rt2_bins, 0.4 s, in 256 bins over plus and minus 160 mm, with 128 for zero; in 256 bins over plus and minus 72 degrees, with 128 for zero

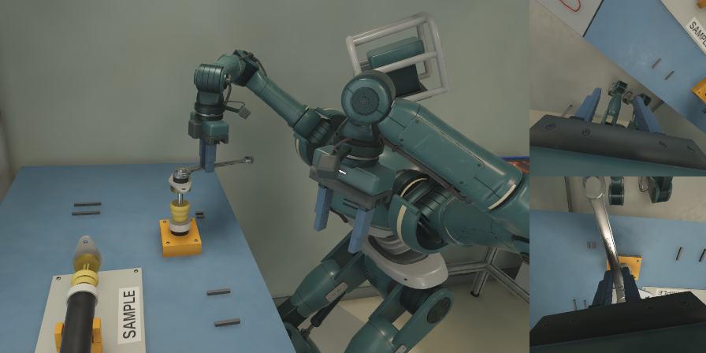R 424 -149 200, 0 0 -100, -17 99 0, 18. L 361 308 282, 1 -1 -100, 30 -95 1, 57. Base. Camera 706 734 603, -41 -81 -41, -91 40 10

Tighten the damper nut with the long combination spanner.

0 127 142 128 129 128 102 255 128 128 128 128 128 128 122 128 128 128
